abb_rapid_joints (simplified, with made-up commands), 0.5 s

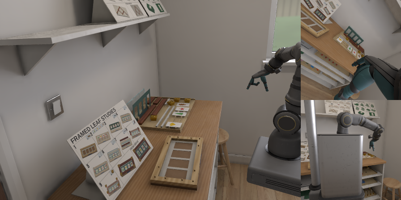R joints 3 -12 -68 111 27 63 -82, 233 -303 234, 0 0 -100, 100 0 0, 61, tips 13 -11 103, 13 89 104, 5 37 67. Torso joints 558. Base. Camera 39 1075 702, 51 -78 -36, -85 -52 -7
MoveAbsJ [3.2,-12.1,-68.1,111.4,26.8,63.4,-82.2], v10, fine, tool0;
g_MoveTo 60.6;
Set_thumb [12.7,-10.5,103.2];
Set_index [13.1,88.7,104.0];
Set_middle [5.1,36.6,66.9];
Set_torso [558.2];
Set_base [0.0,0.0,0.0];

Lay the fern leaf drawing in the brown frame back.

MoveAbsJ [-3.1,-8.1,-70.9,112.8,31.8,64.4,-89.8], v60, fine, tool0;
g_MoveTo 40.1;
Set_thumb [12.8,4.8,106.6];
Set_index [13.1,73.3,107.4];
Set_middle [5.1,36.6,61.2];
